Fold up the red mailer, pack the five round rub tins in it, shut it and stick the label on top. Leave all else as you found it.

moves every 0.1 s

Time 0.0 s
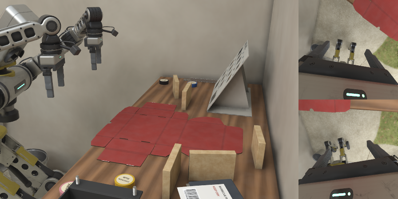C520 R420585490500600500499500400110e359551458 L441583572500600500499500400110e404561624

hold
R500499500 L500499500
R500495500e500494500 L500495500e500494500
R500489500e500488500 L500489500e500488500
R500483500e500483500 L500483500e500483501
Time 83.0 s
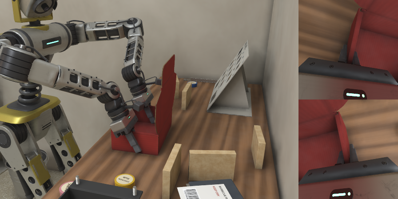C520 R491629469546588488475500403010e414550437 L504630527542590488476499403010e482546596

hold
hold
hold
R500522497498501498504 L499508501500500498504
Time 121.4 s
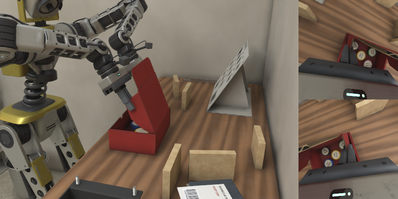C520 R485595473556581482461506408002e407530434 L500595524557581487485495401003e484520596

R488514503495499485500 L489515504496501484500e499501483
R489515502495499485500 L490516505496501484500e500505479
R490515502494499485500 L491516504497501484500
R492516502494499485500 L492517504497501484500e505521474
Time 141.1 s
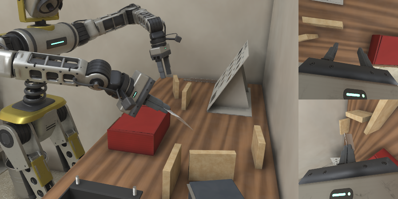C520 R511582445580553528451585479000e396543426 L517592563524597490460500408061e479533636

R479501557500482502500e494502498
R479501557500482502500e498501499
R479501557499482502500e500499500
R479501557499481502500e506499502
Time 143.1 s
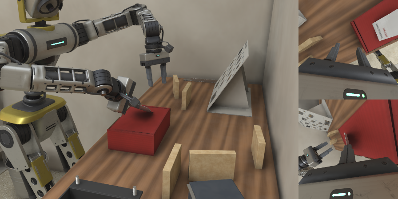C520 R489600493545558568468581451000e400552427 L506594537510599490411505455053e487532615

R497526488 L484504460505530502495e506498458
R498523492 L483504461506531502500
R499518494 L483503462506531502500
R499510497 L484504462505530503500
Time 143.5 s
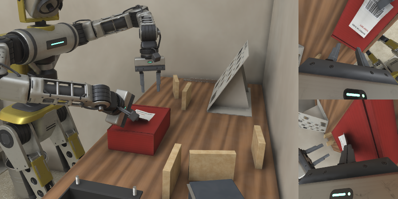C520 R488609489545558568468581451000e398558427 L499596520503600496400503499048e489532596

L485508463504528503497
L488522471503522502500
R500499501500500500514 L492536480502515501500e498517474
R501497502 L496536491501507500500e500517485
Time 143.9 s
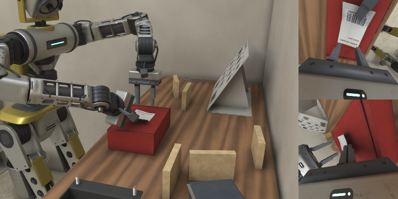C520 R488609489545558568468581451014e398558427 L495607509499600500404499528045e488538580

R502495503 L499526497e501513494
R502496503 L500517500e501508499
L501513501
L500507500
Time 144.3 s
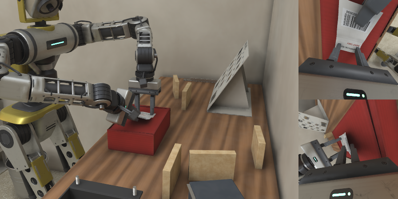C520 R488608490545558568468581451014e399558427 L495613509500600500404500528045e488542579

hold
hold
hold
R497500495
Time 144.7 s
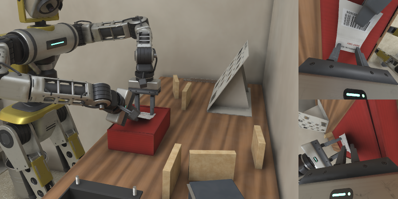C520 R488608490545558568468581451014e399558427 L495613509501600500404501528045e488542579

R493500490
R490500487
R489499485500500501506
R488495483e484494495
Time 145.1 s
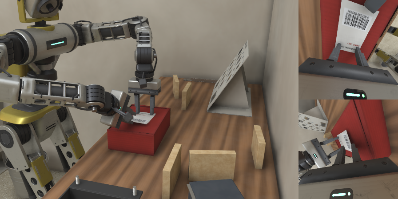C520 R484607484545559567467581451020e393558425 L495613509501600500404501528045e488542579

R487491482500500500516 L500502500
R486483480 L499495498
R485475478500500500514 L498488494
R486470480 L496489485
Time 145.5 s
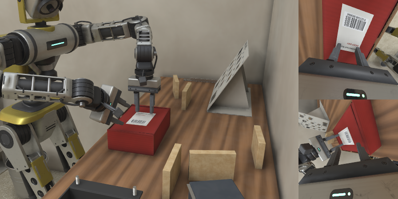C520 R478599475545559567467581451050e384555423 L494610507500600500404500528045e488542578

R489470485 L494497480
R494482492 L495508485
R498494497 L498513494
L500502497e499499497
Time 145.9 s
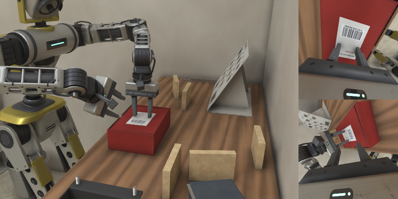C520 R475592472545559567467581451050e380553422 L493613502500600500404500528045e486544572

L499489494e497492494
R500500500 L496490485e494496487
L493499480e492503480
L495508485e494507484
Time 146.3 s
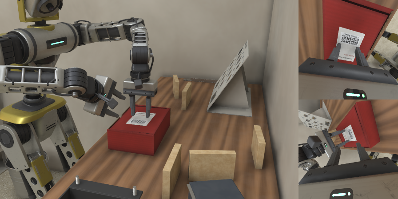C520 R475592472545559567467581451050e380552422 L491610495500600500404500528045e484543567

L499513494e497506492
L500502497e498500496
L498489494e497495495
L495490485
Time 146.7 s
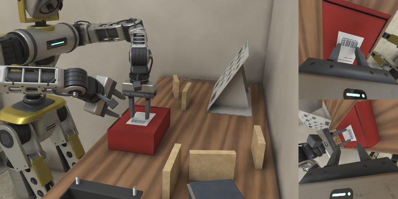C520 R475592472545559567467581451050e380552422 L490610493500600500404500528045e483543564

L494498480
L495509485
L499514494
L501511500
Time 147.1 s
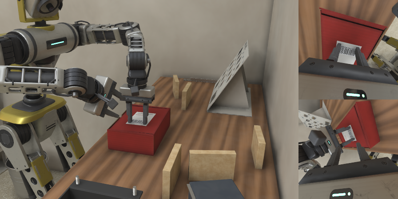C520 R475592472545559567467581451050e380552422 L489613488500600500404500528044e480546558

hold
hold
hold
hold
L501483504
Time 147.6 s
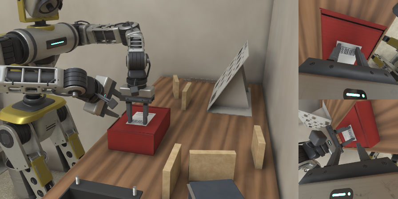C520 R475592472545559567467581451050e380552422 L489613488501600500404501528045e480546558

L502465509501500501507
L504462523e509474524
L506474538500500500511
L509484547
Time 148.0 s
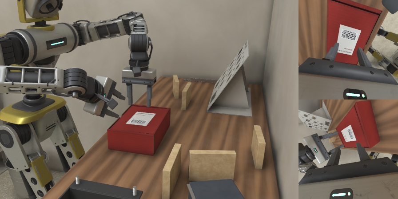C520 R475592472545559567467581451050e380552422 L491599499501600500404501528058e484537568

L509489549500500500506
L509491549e511491549
L509491549500500501507e507491548
L509491550e504493548
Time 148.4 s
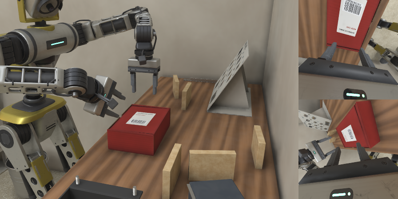C520 R475592472545559567468581451050e380552422 L495595520500600499404500528071e489533590

L508492547e501495545
L505495529501500500500e500499527
L501498510e500501509
Le500500500
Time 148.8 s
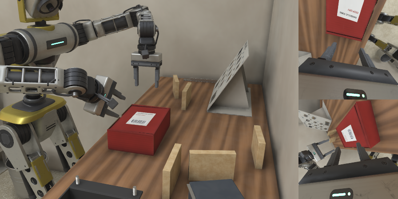C520 R475592472545559567467581451050e380552422 L496593530500600500404500528071e489532602

hold
hold
hold
hold
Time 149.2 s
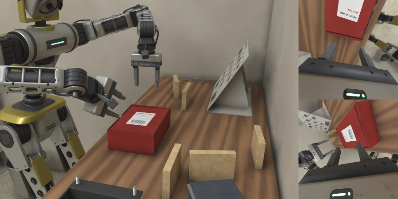C520 R475592472545559567467581451050e380552422 L496593530500600500404500528071e489532602

hold
hold
hold
hold
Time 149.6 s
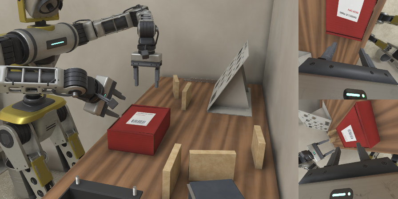C520 R475592472545559567467581451050e380552422 L496593530500600500404500528071e489532602

done
